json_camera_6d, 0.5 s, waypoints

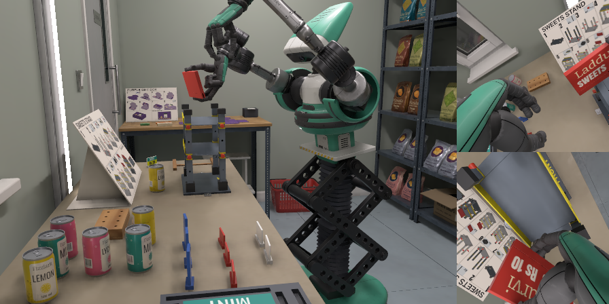R -116 -224 1329, -87 36 -32, 29 92 26, 80, tips 15 -2 124, 24 92 125, 6 93 125, -10 42 56, -22 42 51. L -13 -279 1156, 14 96 25, 93 -22 29, 28, tips 15 -25 124, 24 -68 125, 6 -68 125, -10 -40 66, -22 -39 60. Base. Camera 1229, -2 -98 -20
{"right": {"position": [-0.116, -0.224, 1.329], "rotation": [-0.392, -0.131, 0.911, 0.285, 0.924, 0.255], "gripper": 0.080, "thumb": [0.015, -0.002, 0.124], "index": [0.024, 0.092, 0.125], "middle": [0.006, 0.093, 0.125], "ring": [-0.010, 0.042, 0.056], "little": [-0.022, 0.042, 0.051]}, "left": {"position": [-0.013, -0.279, 1.156], "rotation": [-0.327, -0.191, 0.926, 0.934, -0.215, 0.286], "gripper": 0.028, "thumb": [0.015, -0.025, 0.124], "index": [0.024, -0.068, 0.125], "middle": [0.006, -0.068, 0.125], "ring": [-0.010, -0.040, 0.066], "little": [-0.022, -0.039, 0.060]}, "base": [0.000, 0.000, 0.000]}

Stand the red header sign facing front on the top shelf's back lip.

{"right": {"position": [-0.115, -0.224, 1.329], "rotation": [-0.391, -0.132, 0.911, 0.292, 0.921, 0.259], "gripper": 0.065, "thumb": [0.017, 0.032, 0.123], "index": [0.023, 0.076, 0.125], "middle": [0.006, 0.078, 0.124], "ring": [-0.010, 0.043, 0.056], "little": [-0.022, 0.041, 0.051]}, "left": {"position": [-0.013, -0.279, 1.156], "rotation": [-0.326, -0.193, 0.926, 0.935, -0.209, 0.286], "gripper": 0.028, "thumb": [0.014, -0.025, 0.124], "index": [0.024, -0.068, 0.125], "middle": [0.006, -0.068, 0.124], "ring": [-0.010, -0.040, 0.066], "little": [-0.021, -0.039, 0.059]}, "base": [-0.065, 0.039, -0.191]}
